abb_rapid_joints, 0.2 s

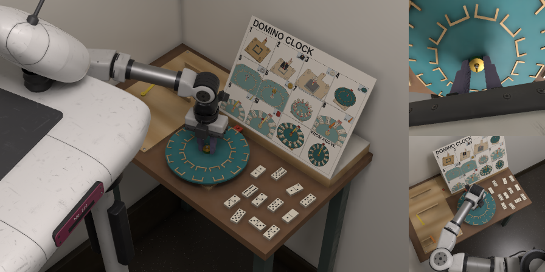R joints -47 94 99 120 91 80 101, 649 -87 44, 0 0 -100, 11 -99 0, 23. Torso joints 634. Base. Camera -527 -735 1422, 62 35 -70, 47 -88 -2
MoveAbsJ [-47.5,93.9,98.8,120.2,91.1,80.3,100.9], vmax, fine, tool0;
g_MoveTo 23.2;
Set_torso [634.4];
Set_base [0.0,0.0,0.0];

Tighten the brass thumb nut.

MoveAbsJ [-47.5,93.9,98.8,120.2,91.1,80.3,101.4], vmax, fine, tool0;
g_MoveTo 38.2;
Set_base [-0.2,-0.1,0.0];
